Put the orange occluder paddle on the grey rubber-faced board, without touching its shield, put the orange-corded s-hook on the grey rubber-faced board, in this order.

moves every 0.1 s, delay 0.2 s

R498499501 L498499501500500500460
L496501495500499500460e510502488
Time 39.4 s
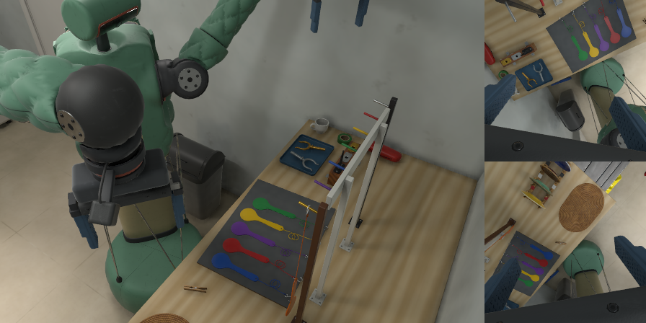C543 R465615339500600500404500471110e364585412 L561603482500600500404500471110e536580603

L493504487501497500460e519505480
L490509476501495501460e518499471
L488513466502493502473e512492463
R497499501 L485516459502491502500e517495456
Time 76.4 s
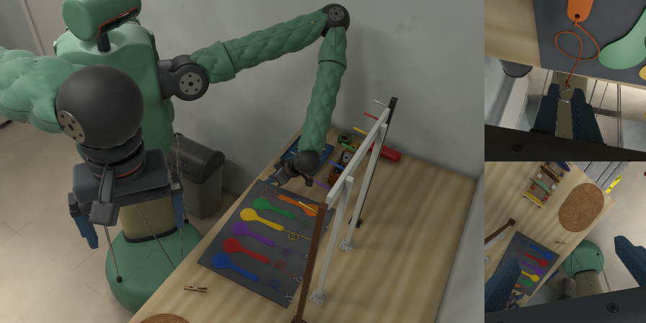C543 R465615338500600500404500471110e363585412 L528764509447577536444500417016e582642586

L496513503
L497507502
L498503501
hold
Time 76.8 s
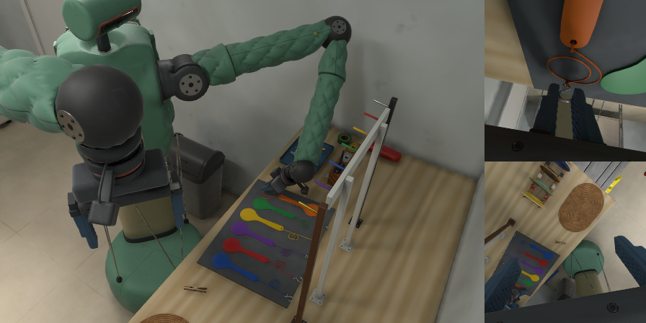C543 R465615338500600500404500471110e363585412 L526774511447577536444500417016e584651584

hold
hold
hold
hold
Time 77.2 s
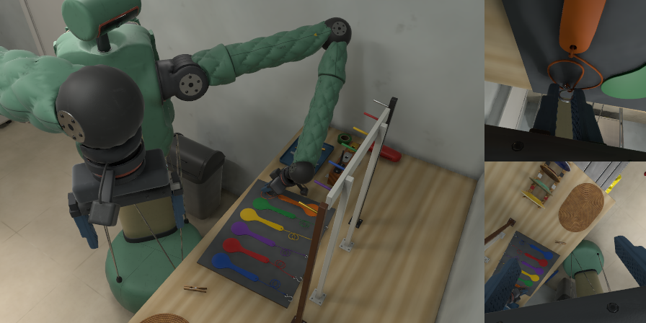C543 R465615338500600500404500471110e363585412 L526775511447577536444500417016e584652584

hold
hold
hold
hold
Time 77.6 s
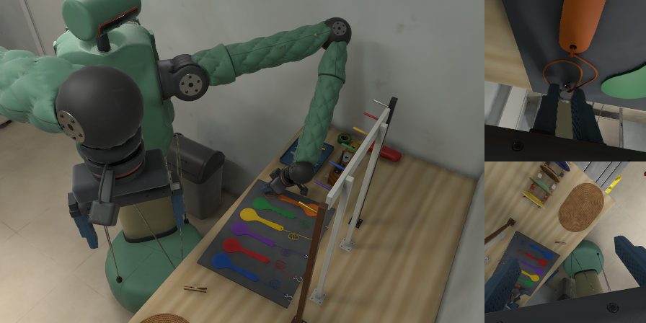C543 R465615338500600500404500471110e363585412 L526775511447577536444500417016e584652584

L499499501500500500518
hold
hold
hold
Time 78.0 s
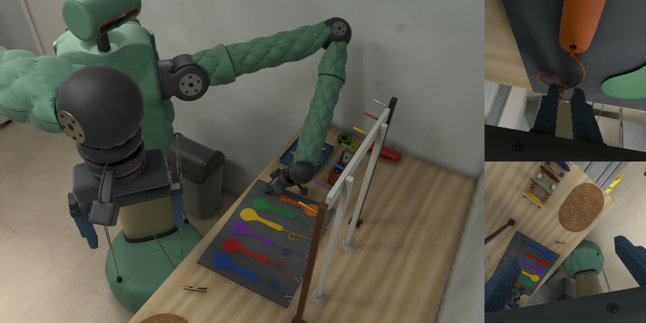C543 R465615338500600500404500471110e363585412 L526775511447577536444500417016e584652584

hold
hold
L499498500
L500493499
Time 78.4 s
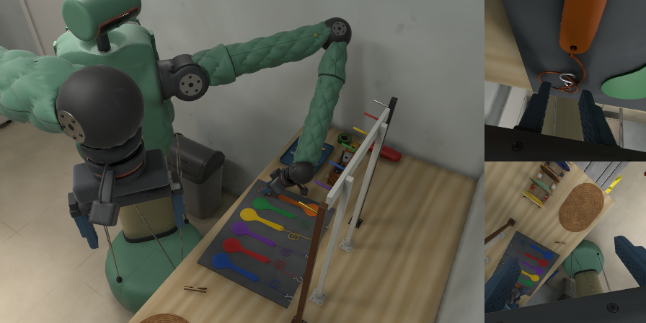C543 R465615338500600500404500471110e363585412 L526775511447577536444500417034e584652584

L503486498
L506476496
L509466494
L512458492
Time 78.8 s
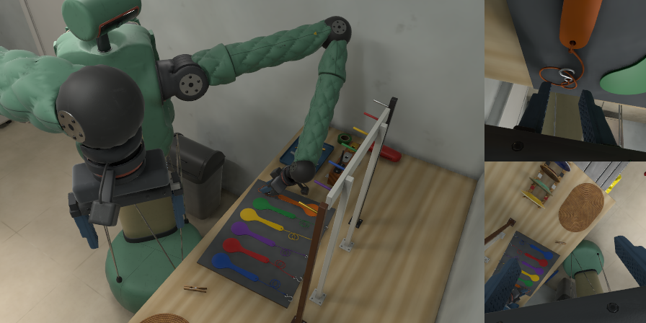C543 R465615338500600500404500471110e363585412 L527773510447577536444500417034e584650584

L513455492
L512458492
L510465493
L507475496
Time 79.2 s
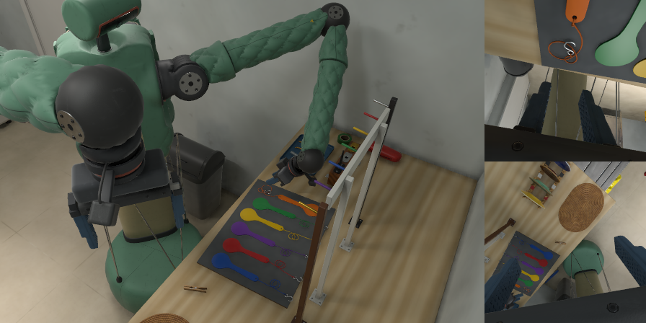C543 R465615338500600500404500471110e363585412 L532757507447577536444500417034e580638587

L504483498
L501491499
hold
hold
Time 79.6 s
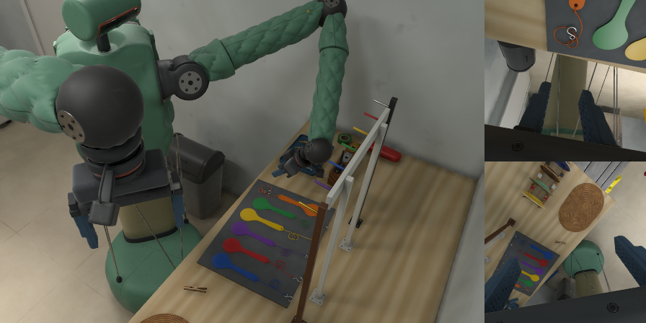C543 R465615338500600500404500471110e363585412 L535745504447577536444500417034e578632589

hold
hold
hold
hold
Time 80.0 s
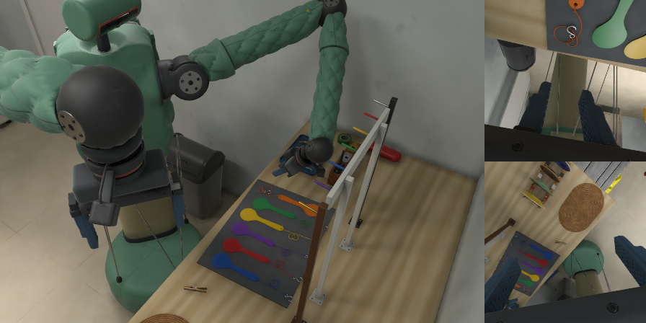C543 R465615338500600500404500471110e363585412 L536745504447577536444500417034e578632589

hold
hold
hold
hold
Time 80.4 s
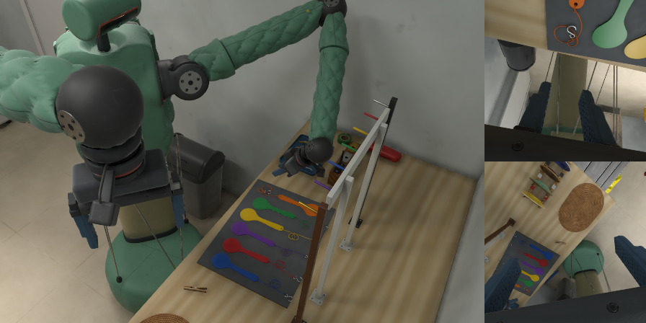C543 R465615338500600500404500471110e363585412 L536745504447577536444500417034e578632589

done
